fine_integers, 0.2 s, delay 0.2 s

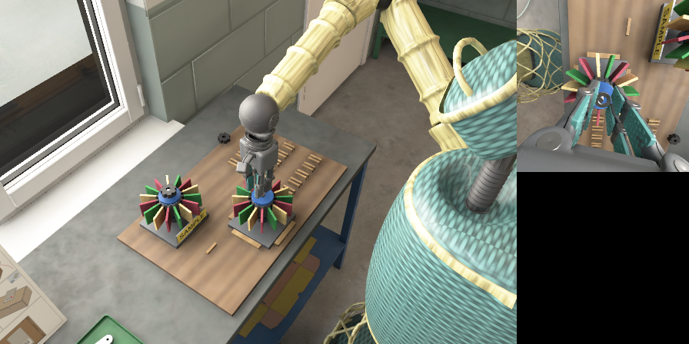R 514 53 178, 0 0 -100, 98 -19 0, 22. Camera 59 681 1046, 40 -56 -73, -81 -59 0
51421,5306,17829,24213,19958,30,2197

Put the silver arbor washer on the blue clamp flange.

51272,4774,17489,24209,19955,33,1723
